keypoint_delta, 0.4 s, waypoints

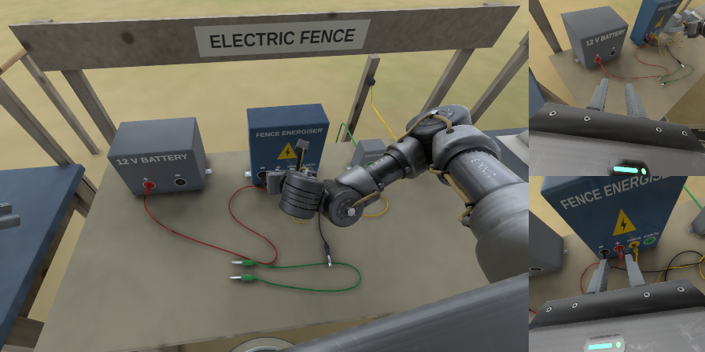R 56 501 430, -6 62 79, 100 0 8, 30. L -463 383 227, 51 57 65, 79 0 -62, 30. Base. Camera 681, 0 77 64, 100 0 0

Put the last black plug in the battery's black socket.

R502500501500501499500501499 L502499501501501501501501501 B499500406
